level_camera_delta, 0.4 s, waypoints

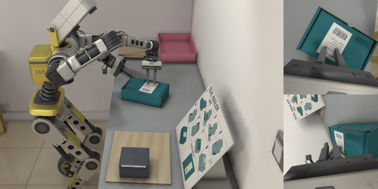R -51 846 1545, 83 45 -32, -42 89 16, 14. L 56 911 1591, -4 91 -42, -99 1 10, 26. Base. Camera 1001, 0 53 85, 100 0 0

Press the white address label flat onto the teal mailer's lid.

R496462462500500500528 L480474450500500500499 B500500500
